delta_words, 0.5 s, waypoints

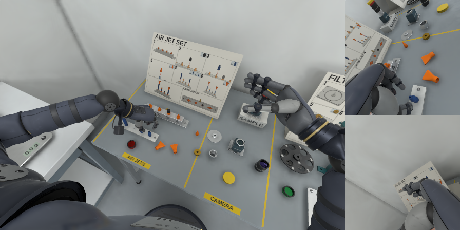R 186 276 269, -94 3 35, 35 6 94, 96, tips 15 -12 123, 21 106 124, 4 106 125, -13 107 122, -28 104 102. L -101 579 348, 0 100 0, -96 0 -28, 16, tips 15 -25 125, 15 -69 126, 7 -43 74, -10 -40 66, -21 -39 60. Base. Head 16 54. Camera 1501, 0 81 59, 100 0 0

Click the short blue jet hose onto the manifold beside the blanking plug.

R right 0 L down 37 tipaway 0t501500499i500500500m500500500r500500500l500500500 B500500500
